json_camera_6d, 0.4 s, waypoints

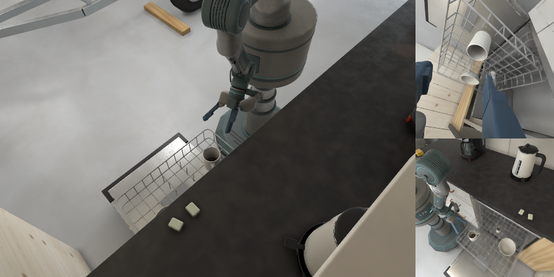R 76 -36 1216, -25 91 32, 90 34 -26, 90. Camera 1738, -6 -55 -83
{"arm": {"position": [0.076, -0.036, 1.216], "rotation": [0.344, -0.229, 0.911, 0.905, 0.341, -0.256], "gripper": 0.090}}

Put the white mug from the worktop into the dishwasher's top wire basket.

{"arm": {"position": [0.077, -0.037, 1.214], "rotation": [0.338, -0.233, 0.912, 0.905, 0.347, -0.247], "gripper": 0.090}}
